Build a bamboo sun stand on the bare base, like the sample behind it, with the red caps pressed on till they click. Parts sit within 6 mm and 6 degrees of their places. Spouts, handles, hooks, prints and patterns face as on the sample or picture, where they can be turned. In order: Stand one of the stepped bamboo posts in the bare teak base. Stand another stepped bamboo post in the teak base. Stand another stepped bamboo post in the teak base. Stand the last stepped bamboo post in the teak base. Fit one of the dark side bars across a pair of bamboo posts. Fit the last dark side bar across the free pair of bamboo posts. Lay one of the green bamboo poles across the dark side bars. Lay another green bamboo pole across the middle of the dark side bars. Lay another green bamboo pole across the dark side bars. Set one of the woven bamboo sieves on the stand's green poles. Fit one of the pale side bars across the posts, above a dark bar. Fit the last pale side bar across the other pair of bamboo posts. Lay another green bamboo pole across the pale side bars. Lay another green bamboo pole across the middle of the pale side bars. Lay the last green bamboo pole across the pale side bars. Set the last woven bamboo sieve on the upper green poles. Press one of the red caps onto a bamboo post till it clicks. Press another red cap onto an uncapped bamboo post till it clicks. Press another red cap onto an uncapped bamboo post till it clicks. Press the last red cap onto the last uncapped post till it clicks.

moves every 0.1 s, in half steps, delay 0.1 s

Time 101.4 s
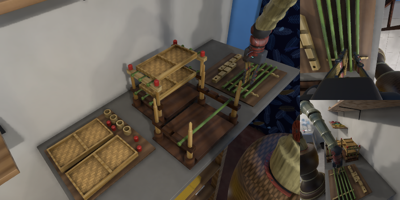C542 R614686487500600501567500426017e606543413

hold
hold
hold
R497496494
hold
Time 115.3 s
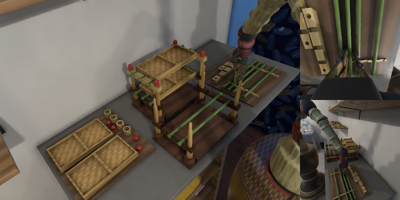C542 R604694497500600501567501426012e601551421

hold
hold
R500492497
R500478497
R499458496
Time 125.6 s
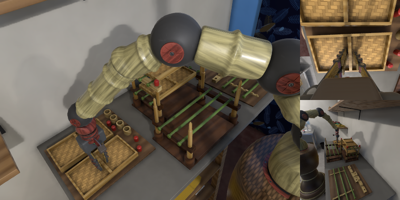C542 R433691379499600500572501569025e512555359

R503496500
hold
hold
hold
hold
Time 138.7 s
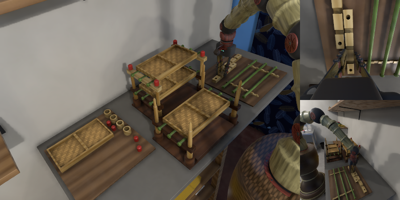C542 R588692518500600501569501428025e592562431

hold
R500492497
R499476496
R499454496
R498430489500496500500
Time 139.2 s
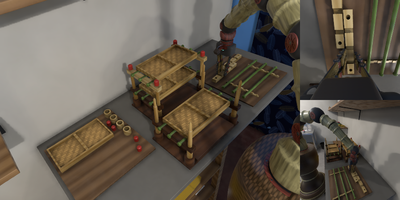C542 R588690518500600501569501428025e592562431

R494416473500492500500
R486416447500484500500
R478422422500478500500
R473434402497474500500
R471442393497472500500
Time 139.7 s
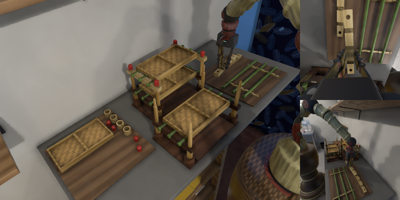C542 R585672506500600502578501437025e591546420

R471448390497470500500
R471452387497470500500
R472452389499472501500
R471456387497472500500
R469456389497470500500
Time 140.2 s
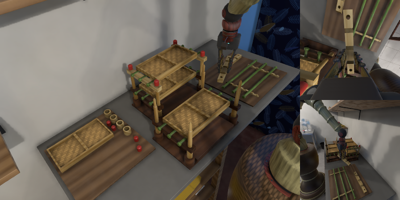C542 R577660479500600502591501458025e589528398

R468458387497470500500
R468456387499470501500
R468456387497470500500
R468456387497470500500
R467460386497470500500
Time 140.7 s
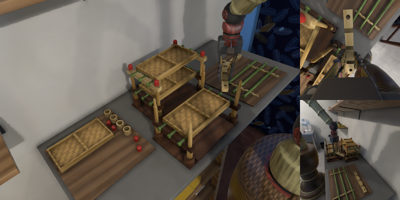C542 R569650451500600502598500483025e589517373

R467460386499468501500
R466460389497466500500
R459458393497466500500
R451460398497464500500
R438462405499460501500
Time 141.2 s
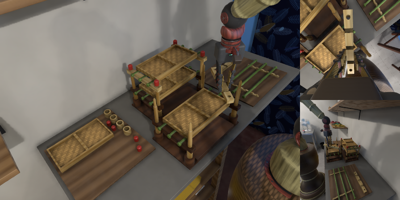C542 R560641424500600502599500510025e593510348

R429464413499458501500
R419464425497458503500
R411466432496458501500
R406470438496458501500
R403472441499460501500
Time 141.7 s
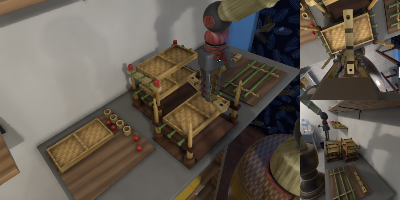C542 R540633404500600501589499545025e598509336

R405478443499462501500
R412482448497468503500
R433494456497480503500
R457498469498490504500
R482500484
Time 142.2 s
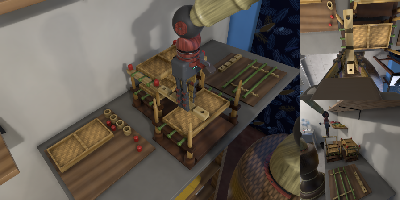C542 R520629391500600501575499566025e595508340

hold
hold
hold
hold
hold
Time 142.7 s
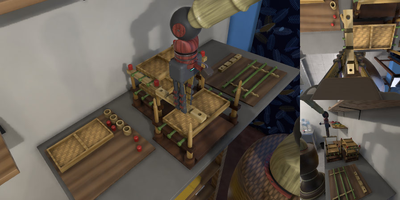C542 R518630390499600500575501567025e594509340

hold
R506498500
hold
hold
R503496500
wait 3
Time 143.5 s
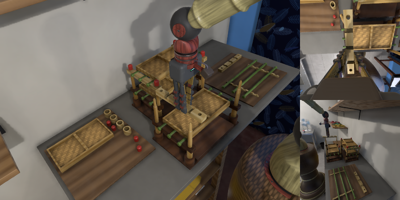C542 R518630390499600500575501567025e594509340

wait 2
R487500498
R475504496
R466510496501502499500
R470516495
R483520497
R496524498
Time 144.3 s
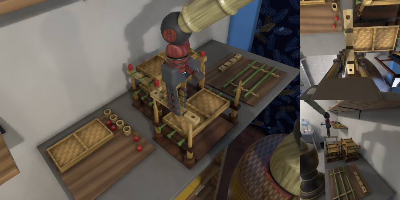C542 R512632390500600501575499566025e589509343

R503530500
R506536500
R504534502
R503526500
R503512500
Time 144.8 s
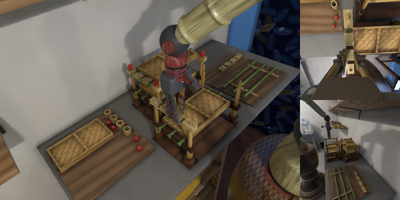C542 R511641389500600501575500566025e584511346

hold
hold
R503498500500498500510
R503498500500498500507
hold
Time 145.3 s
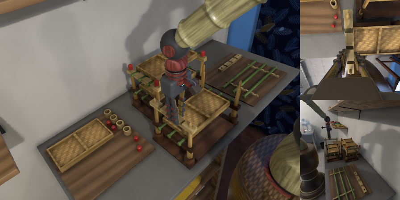C542 R511643389500600501575500566025e583511346

hold
hold
hold
R503494500500500500505
R503478500
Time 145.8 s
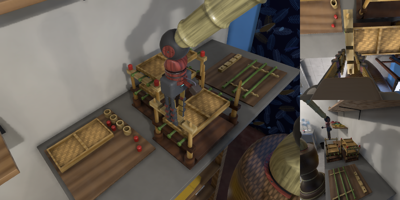C542 R511643390500600501575500567032e583511346

R504458502
R510440505501502501500
R518436513500506500500
R536452532500512500500
R551476554500518500495
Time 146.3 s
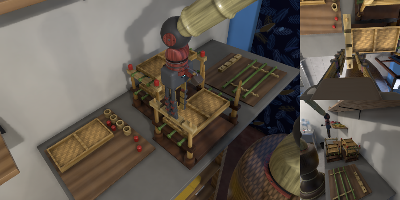C542 R513633390499600501576500565037e589509343

R570500571500524500500
R580514582499528499500
R584524586499530499500
R581528586501530499500
R581528586503528500500
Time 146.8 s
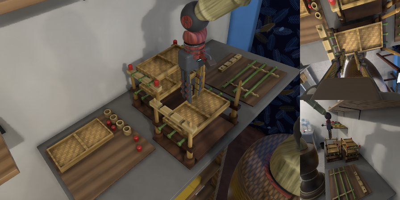C542 R529633408499600500587501549032e591509344

R581528586501528499500
R581530589503530497500
R579532590503530497500
R578534589501530499500
R575532591501528499500
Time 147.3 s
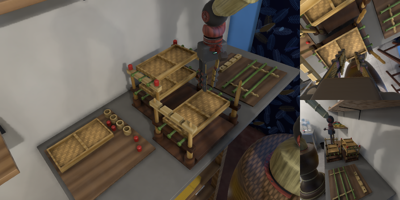C542 R548641430499600500597501525032e588511355

R571532593503528497500
R568532595503530497500
R565532595501530499500
R562532598501530499500
R556532601504528499500
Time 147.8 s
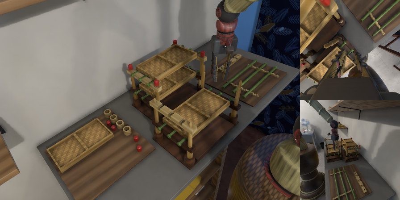C542 R565649453499600500600501500032e587516374

R554532603504528499500
R551532603501530499500
R548532603501530499500
R545534606503530500500
R544534605504528499500
